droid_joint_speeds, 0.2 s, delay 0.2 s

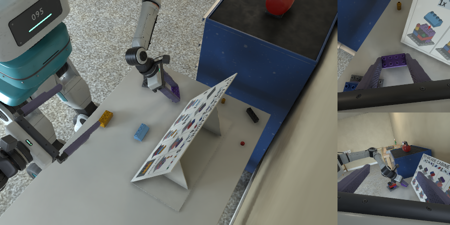R joints 32 49 -2 97 -48 81 -32, 456 -199 1127, 11 99 -7, 92 -13 -37, 128. L joints 85 34 -111 105 -134 82 118, 532 226 787, 47 33 -82, 57 -82 0, 63. Torso joints 321. Base. Camera 893 -520 1824, -26 51 -82, 86 50 4

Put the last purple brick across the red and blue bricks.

[-0.05, -0.01, 0.01, 0.00, -0.01, 0.00, -0.04, 0.00, -0.02, -0.01, -0.01, -0.01, -0.02, -0.01, 0.01, 0.59, 0.020, 0.000, 0.000, 0.00]
